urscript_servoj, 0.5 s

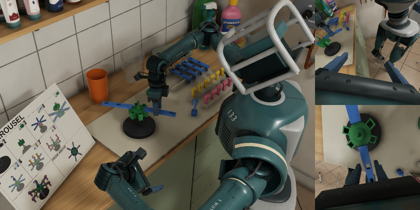R joints 99 50 -98 113 -83 86 63, 414 -194 131, -2 3 -100, -1 -100 -3, 38. L joints 106 66 -112 109 -32 73 -117, 348 173 184, -37 -71 -59, -65 66 -38, 110. Torso joints 447. Base. Camera 138 927 1091, 19 -75 -63, -97 -24 0
servoj([1.7301, 0.8802, -1.7052, 1.9766, -1.4535, 1.5073, 1.0938]) # right
rq_move(167) # right
servoj([1.8496, 1.1484, -1.9541, 1.9035, -0.5541, 1.2787, -2.0430]) # left
rq_move(0) # left
set_torso([0.447])
set_base([0.000, 0.000, 0.0000])

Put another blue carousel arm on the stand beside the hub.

servoj([1.7883, 1.0546, -1.6285, 1.9682, -1.3906, 1.6526, 0.4925]) # right
set_base([0.000, 0.000, 0.0001])
